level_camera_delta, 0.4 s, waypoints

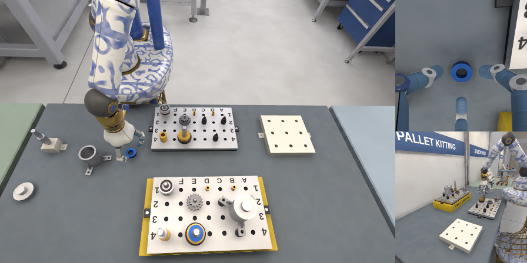R -218 616 309, -1 100 2, 84 2 -54, 58, tips 0 -37 147, 32 19 147, -32 19 147. Base. Camera 1525, 4 85 53, 100 -5 0

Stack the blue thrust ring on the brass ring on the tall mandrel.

R500533498499499500499t500500500i500500500m500500500 B500500500
